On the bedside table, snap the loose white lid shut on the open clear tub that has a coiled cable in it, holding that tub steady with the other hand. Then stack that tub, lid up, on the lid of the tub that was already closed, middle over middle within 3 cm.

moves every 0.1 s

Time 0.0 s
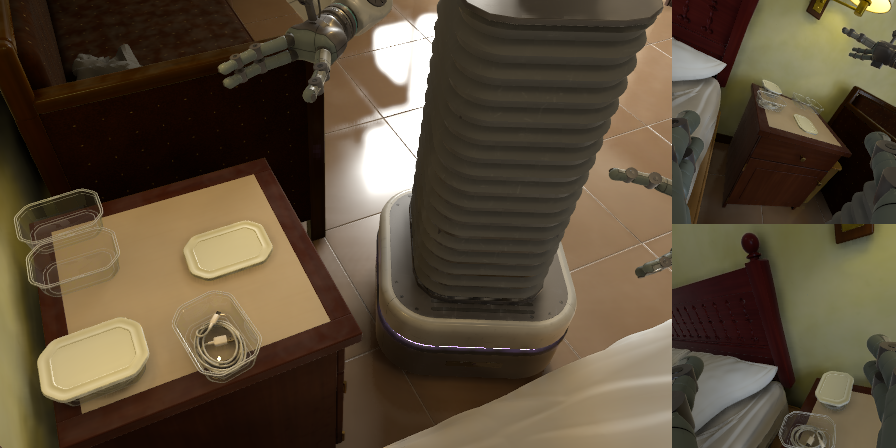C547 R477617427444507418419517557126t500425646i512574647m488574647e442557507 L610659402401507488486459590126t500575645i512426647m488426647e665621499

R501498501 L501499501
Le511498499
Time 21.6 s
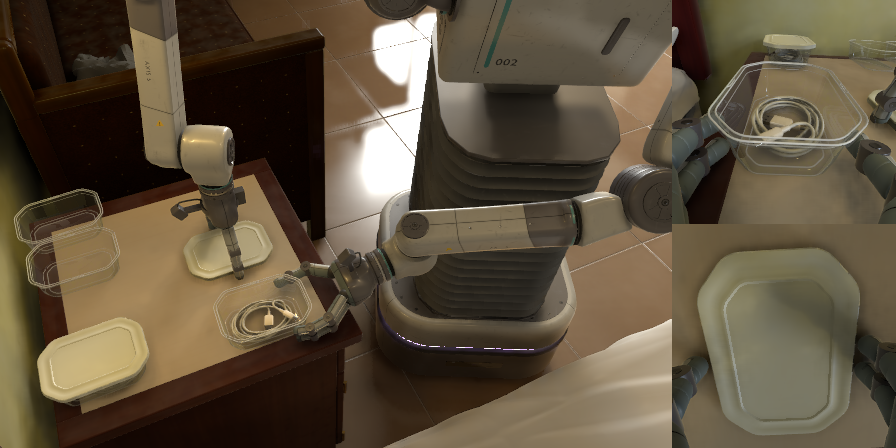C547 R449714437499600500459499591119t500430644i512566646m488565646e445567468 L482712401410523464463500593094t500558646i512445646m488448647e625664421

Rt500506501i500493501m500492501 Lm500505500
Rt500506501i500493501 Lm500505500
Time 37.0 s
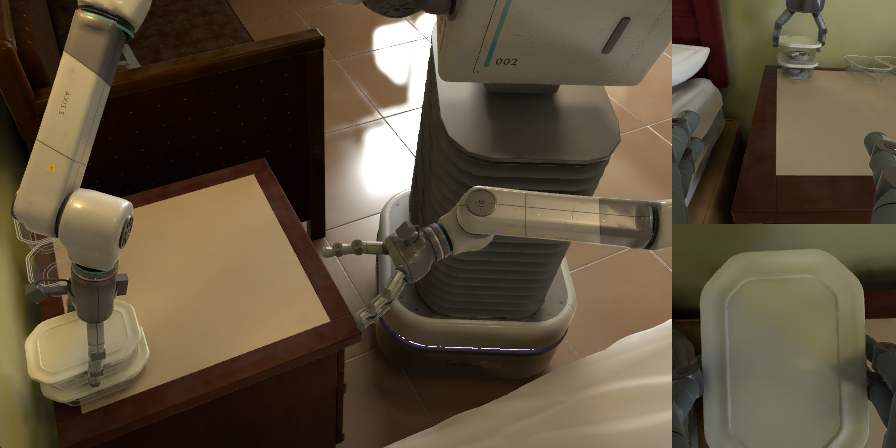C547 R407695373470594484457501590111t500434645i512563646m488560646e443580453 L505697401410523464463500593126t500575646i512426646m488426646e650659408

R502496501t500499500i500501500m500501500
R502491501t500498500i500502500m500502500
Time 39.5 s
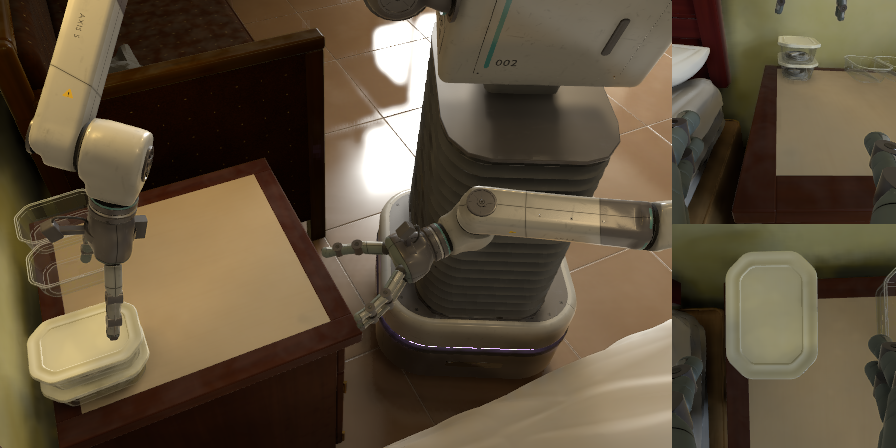C547 R417674381470594484457502590126t500424645i512574646m488574646e448559463 L505697401410523464463500593126t500575646i512426646m488426646e650660408

done
